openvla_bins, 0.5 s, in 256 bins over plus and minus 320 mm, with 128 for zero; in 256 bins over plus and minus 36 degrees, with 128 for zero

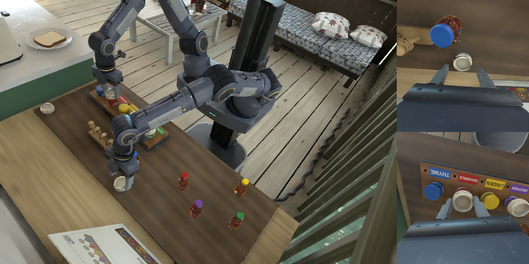R -369 -167 998, -13 64 76, 89 41 -19, 50. L -264 160 799, -26 74 62, 75 56 -35, 68. Base. Camera 1577, 13 -64 -75

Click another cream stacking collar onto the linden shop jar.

128 129 129 128 128 128 87 127 130 130 128 128 128 159 128 128 128
